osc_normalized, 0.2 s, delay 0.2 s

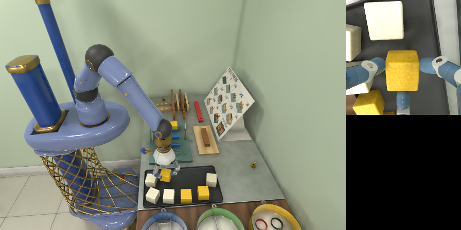R 416 -311 74, 0 0 -100, 73 68 0, 46, tips 0 -33 146, 27 15 146, -26 15 146. Base. Camera 420 -879 817, 5 80 -60, 100 -8 -2

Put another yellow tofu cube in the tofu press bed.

[0.056, 0.268, 0.051, 0.011, 0.007, -0.314, 0.56, 0.000, 0.000, 0.000, 0.000, 0.000, 0.000, 0.000, 0.000, 0.000, 0.000, 0.000, 0.000]
